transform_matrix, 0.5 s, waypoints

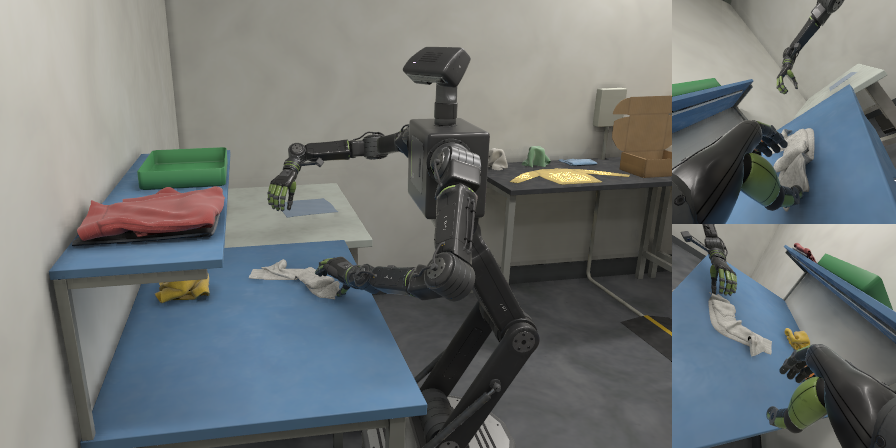R 495 -375 972, 11 22 -97, 40 88 25, 51, tips 15 14 124, 21 80 125, 4 80 125, -13 81 121, -28 82 110. L 349 46 857, 30 -54 -79, -37 69 -62, 59, tips 16 -10 124, 21 -84 126, 4 -84 125, -13 -85 122, -28 -87 110. Base. Camera 446 1651 1574, -6 -95 -31, -100 7 -1
right matrix: -0.909 0.400 0.113 0.495 0.416 0.882 0.222 -0.375 -0.011 0.249 -0.968 0.972; gripper: 0.051; thumb: 0.015 0.014 0.124; index: 0.021 0.080 0.125; middle: 0.004 0.080 0.125; ring: -0.013 0.081 0.121; little: -0.028 0.082 0.110
left matrix: -0.878 -0.372 0.300 0.349 -0.478 0.693 -0.540 0.046 -0.006 -0.618 -0.786 0.857; gripper: 0.059; thumb: 0.016 -0.010 0.124; index: 0.021 -0.084 0.126; middle: 0.004 -0.084 0.125; ring: -0.013 -0.085 0.122; little: -0.028 -0.087 0.110
base: 0.000 0.000 0.000

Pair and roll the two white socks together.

right matrix: -0.909 0.400 0.114 0.495 0.416 0.882 0.222 -0.376 -0.011 0.250 -0.968 0.972
left matrix: -0.877 -0.375 0.300 0.355 -0.480 0.694 -0.537 0.034 -0.007 -0.615 -0.789 0.854; gripper: 0.064; thumb: 0.016 -0.005 0.124; index: 0.021 -0.084 0.125; ring: -0.013 -0.084 0.122
